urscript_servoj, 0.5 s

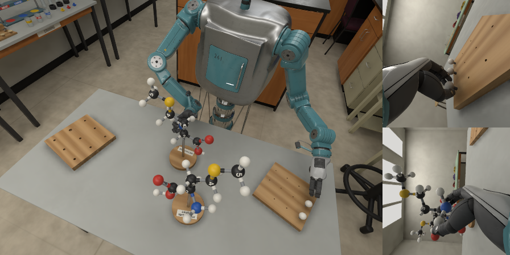R joints 62 13 -119 89 -62 -87 -107, 473 30 167, 42 66 62, 91 -32 -28, 70, tips 15 5 125, 24 89 126, 6 90 125. L joints -16 18 43 111 35 -41 -32, 361 580 45, 31 43 -85, -93 -7 -37, 19, tips 15 -30 124, 24 -63 125, 6 -64 125. Torso joints 352. Base. Camera 918 338 779, -54 -35 -77, -59 81 5
servoj([1.0818, 0.2332, -2.0715, 1.5538, -1.0892, -1.5251, -1.8613]) # right
rq_move(69) # right
set_thumb([0.015, 0.005, 0.125]) # right
set_index([0.024, 0.089, 0.126]) # right
set_middle([0.006, 0.090, 0.125]) # right
servoj([-0.2872, 0.3163, 0.7418, 1.9419, 0.6076, -0.7236, -0.5532]) # left
rq_move(205) # left
set_thumb([0.015, -0.030, 0.124]) # left
set_index([0.024, -0.063, 0.125]) # left
set_middle([0.006, -0.064, 0.125]) # left
set_torso([0.352])
set_base([0.000, 0.000, 0.0000])

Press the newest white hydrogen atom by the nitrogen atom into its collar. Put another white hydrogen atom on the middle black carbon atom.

servoj([1.0813, 0.2332, -2.0723, 1.5527, -1.0910, -1.5252, -1.8603]) # right
rq_move(54) # right
set_thumb([0.015, 0.002, 0.125]) # right
set_index([0.024, 0.093, 0.126]) # right
set_middle([0.006, 0.094, 0.125]) # right
servoj([-0.2729, 0.3704, 0.6831, 2.0457, 0.7223, -0.6485, -0.6353]) # left
rq_move(244) # left
set_thumb([0.016, -0.036, 0.122]) # left
set_index([0.023, -0.061, 0.124]) # left
set_middle([0.006, -0.063, 0.125]) # left
set_base([0.000, 0.000, -0.0002])
